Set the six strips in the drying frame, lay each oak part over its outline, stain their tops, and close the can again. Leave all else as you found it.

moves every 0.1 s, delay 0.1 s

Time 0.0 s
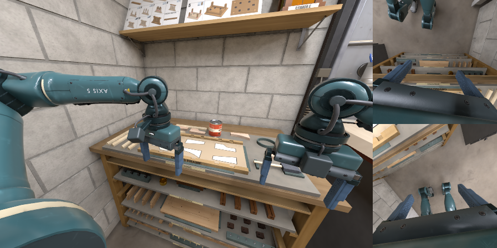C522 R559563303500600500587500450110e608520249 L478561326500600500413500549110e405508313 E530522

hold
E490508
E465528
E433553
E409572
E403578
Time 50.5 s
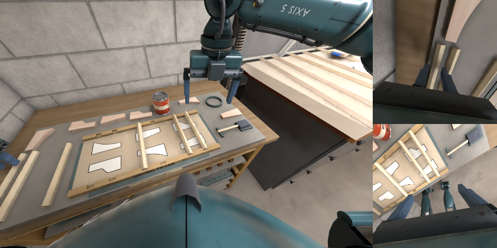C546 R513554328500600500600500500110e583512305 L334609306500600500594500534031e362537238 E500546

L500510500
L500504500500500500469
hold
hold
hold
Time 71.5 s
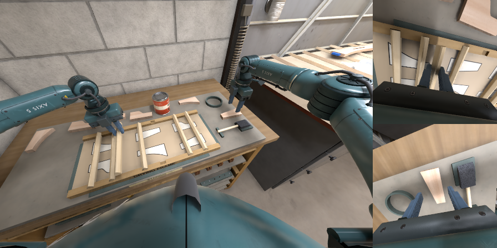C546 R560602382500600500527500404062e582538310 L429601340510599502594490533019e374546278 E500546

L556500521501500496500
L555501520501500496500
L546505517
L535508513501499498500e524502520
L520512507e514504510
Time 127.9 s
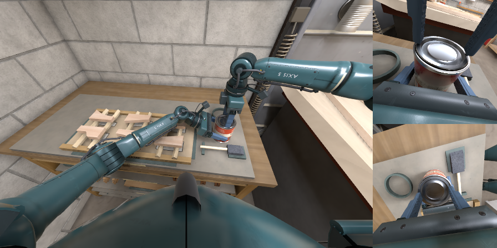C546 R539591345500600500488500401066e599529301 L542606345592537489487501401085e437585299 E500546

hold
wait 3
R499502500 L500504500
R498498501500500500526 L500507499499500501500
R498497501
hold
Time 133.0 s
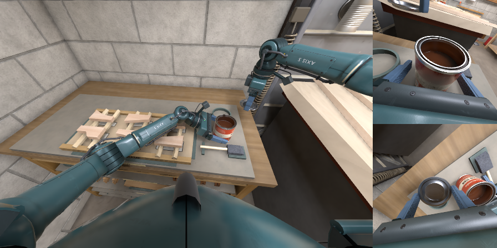C546 R569586367499600499447499415079e601529299 L542606345592538489488500401110e436585299 E500546

R510502510 L468486504
R503500504 L462480504
R500499501500500499500 L471470504
L484462503500499501460
L493461501500493504460
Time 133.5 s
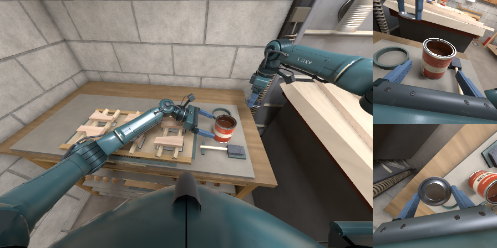C546 R576587373500600500440500420079e598530301 L527597347592538489488500401110e423582299 E500546

L497466500500486508460
L498479499499480511460
L498492498498476513460e487478506
L497498498496474514460e497485506
L497501498495473514466
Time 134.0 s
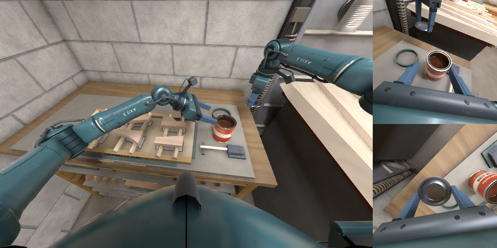C546 R576587373500600500440500420079e598530301 L524583347584553515517500402070e413569303 E500546

L496503498493471514500
L494503498491468515500
L493503496488465515500
L493503494486465513500
L492504493484465512500
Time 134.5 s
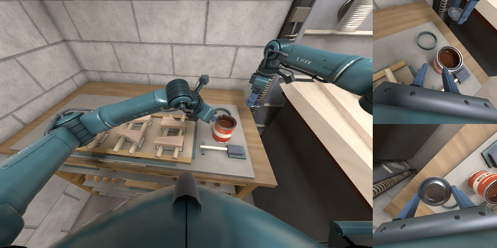C546 R575587373500600500440500420079e598530301 L521584345547576544569499427036e423562310 E500546

L492504491483465510500
L494503490482465508500e536489505
L495503488481465506500e528480505
L496502487481465503500e518469506
L497501487481466500500e509467505
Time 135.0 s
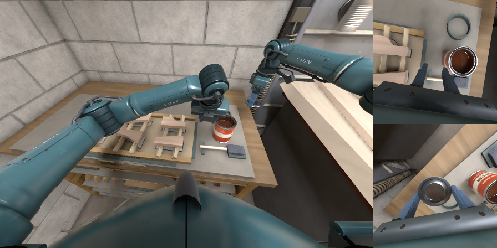C546 R575587373500600500440500420079e598530301 L517585340505594533599500486036e442554314 E500546

L498500488481465497500e502472503
L499500488481465494500e500486502
Re500496499 L500500487482465492500
L502500488484466490500
L503499489485466488500
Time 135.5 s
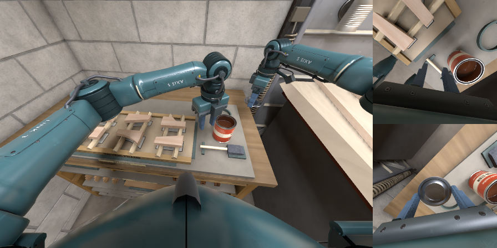C546 R575587373500600500440500420079e598530301 L517585333501600498586500551036e444544315 E500546

L503499490486465486500
L504500491489466485500
L504503493491467485500e472529491
L504509494493470485500e473535487
L503519496496477488500
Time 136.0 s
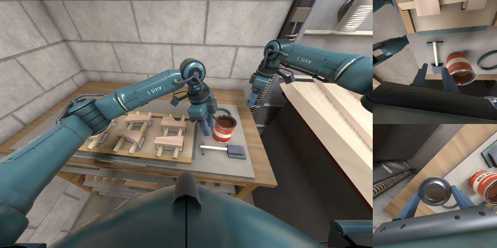C546 R575587373500600500440500420079e598529301 L519586328534593486537500593036e431557312 E500546

L502527498498484492500
L501527499499492496500
L500521499
L500512500
L500506500500500500500
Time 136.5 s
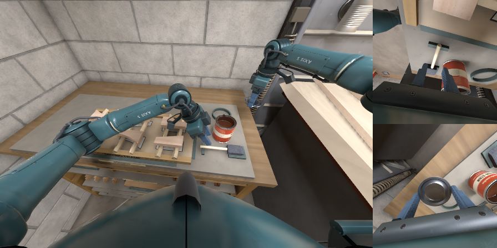C546 R575587373500600500440500420079e598529301 L520598327549587494512500599036e423570306 E500546

hold
hold
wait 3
R499499499
hold
hold
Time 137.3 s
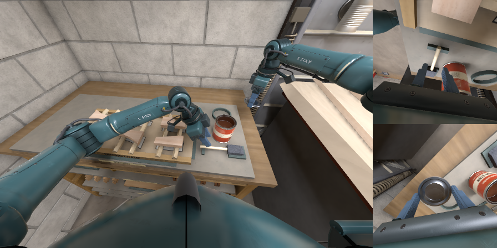C546 R575587373500600500440500420079e598529301 L520599327549587494512500599036e423570306 E500546

hold
L505508499
L511516498
L514522498
L515524498
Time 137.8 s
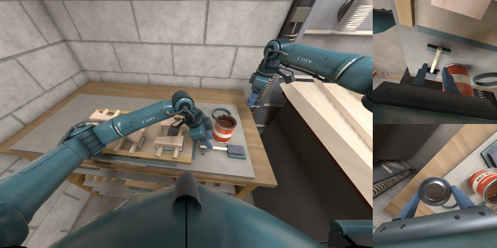C546 R575587372500600500440500420079e598529301 L523604326549587494512500599036e425572306 E500546

L513521498
L510516498
L505510499501500500500
L502504500501500499464
L501501500
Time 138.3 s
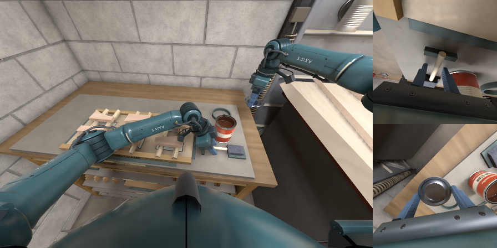C546 R575587372500600500440500420079e598529301 L528613325550587494512500599036e430576304 E500546

hold
L500500500
hold
hold
L500498500
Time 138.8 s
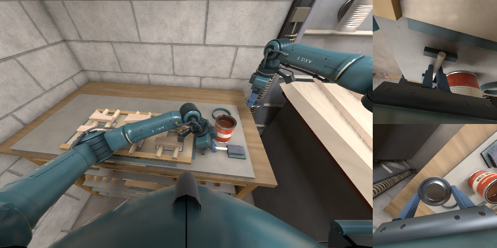C546 R575587372500600500440500420079e598529301 L528613325550586494512500599010e430576304 E500546

L500489500
L500479500500502501500
L501474501501509504500
L502474502501517507500
L503477504503525510500
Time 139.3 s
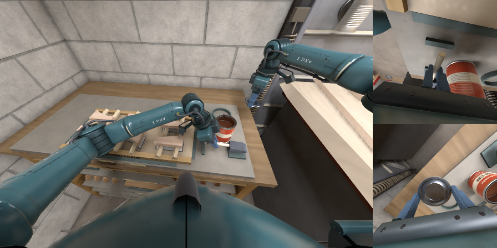C546 R575587373500600500440500420079e598529301 L528604326546588490522499598010e432572307 E500546

L503479506506532512500
L503480507508536513500
L503481508510537512500
L504481510512537511500
L505481511513537509500
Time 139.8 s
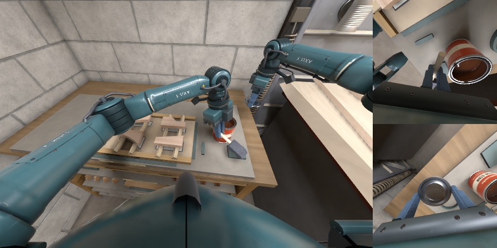C546 R575587372500600500440500420079e598529301 L530592329515598484576500565010e450554313 E500546

L505481511514537507500
L506480512515537505500
L507480512516537502500
L508480512516537500500
L509480512516537498500
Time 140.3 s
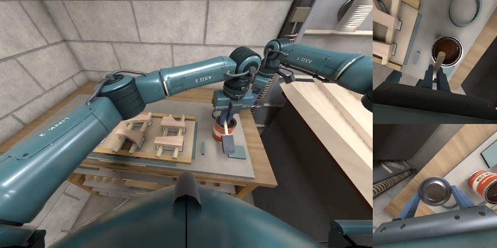C546 R575587373500600500440500420079e598529301 L533581335501600507600499500010e461539313 E500546

L510479512516537496500
L511479511514537494500
L512479510513537493500
L513478509513537490500
L513478508512537488500
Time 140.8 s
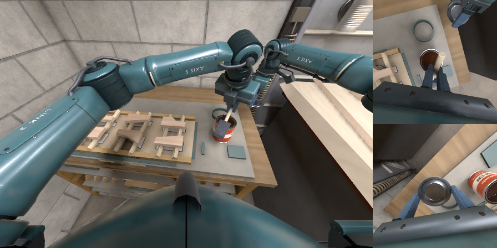C546 R575587372500600500440500420079e598529301 L539570341523593527576500435010e454533314 E500546

L513478507509537487500
L513479506507537487500
L512483505506535486500
L510489504504531487500
L507503503502524490500
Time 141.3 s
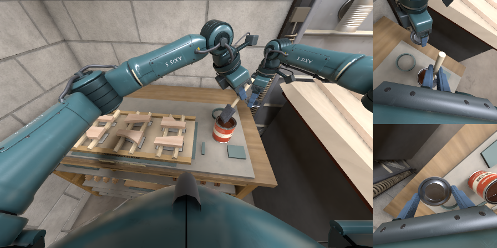C546 R575587372500600500440500420079e598529301 L546559345560579510517500401010e446538315 E500546

L505518501501516493500
L502532499501508497500
L500539499e498525497
L500537500e498523496
L500528500
